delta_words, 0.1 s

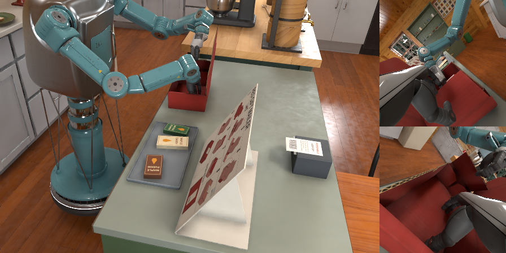R 53 722 1300, 18 98 -2, 16 -1 99, 80, tips 18 -3 124, 21 94 125, 4 92 125. L 45 620 1433, -4 97 -24, 16 24 96, 28, tips 17 -17 107, 16 -77 107, 6 -44 74. Base. Camera 739, 2 56 83, 100 -4 0

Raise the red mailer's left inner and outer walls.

R left 1 down 13 ccw 1 close 16t495512501i502500500m500499500 L right 7 up 13 away 37 tipaway 0 close 1t499500500i500500500m500500500 B500500500
